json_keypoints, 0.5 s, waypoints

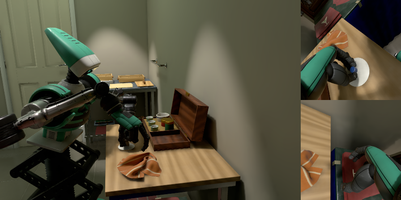R 476 -393 173, -1 0 -100, 97 -24 -1, 70, tips 15 4 124, 24 90 125, 7 89 126, -10 40 66, -21 39 59. L 374 -50 29, 0 -1 -100, -9 100 -1, 12, tips 15 -32 125, 24 -60 126, 6 -58 125, -10 -40 66, -22 -39 60. Base. Camera 642 -1217 547, -12 96 -24, 99 11 -3
{"right": {"points": [476.4, -392.5, 292.8, 431.7, -381.8, 173.1, 519.4, -403.7, 172.5], "thumb": [14.8, 4.0, 124.5], "index": [24.0, 89.5, 125.4], "middle": [6.5, 89.3, 125.7], "ring": [-9.8, 40.4, 66.0], "little": [-21.3, 39.2, 59.2]}, "left": {"points": [373.5, -49.1, 149.2, 372.5, -34.6, 29.0, 375.4, -66.1, 29.3], "thumb": [15.3, -32.4, 124.6], "index": [24.3, -60.3, 125.9], "middle": [6.3, -57.8, 125.3], "ring": [-9.8, -40.1, 66.2], "little": [-21.6, -39.0, 59.9]}, "base": [0.0, 0.0, 0.000]}

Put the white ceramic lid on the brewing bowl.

{"right": {"points": [476.1, -392.1, 292.3, 431.2, -381.3, 172.6, 519.2, -403.3, 172.0], "thumb": [14.8, 4.1, 124.5], "index": [24.0, 89.7, 125.3], "middle": [6.5, 89.4, 125.7], "ring": [-9.8, 40.3, 65.8], "little": [-21.1, 39.3, 58.8]}, "left": {"points": [373.7, -49.1, 167.4, 373.2, -40.0, 47.4, 375.0, -59.9, 47.5], "thumb": [16.2, -49.3, 119.1], "index": [22.3, -50.8, 123.4], "middle": [5.9, -52.5, 122.2], "ring": [-9.8, -40.1, 61.1], "little": [-20.0, -39.0, 54.6]}, "base": [0.0, 0.1, 0.000]}
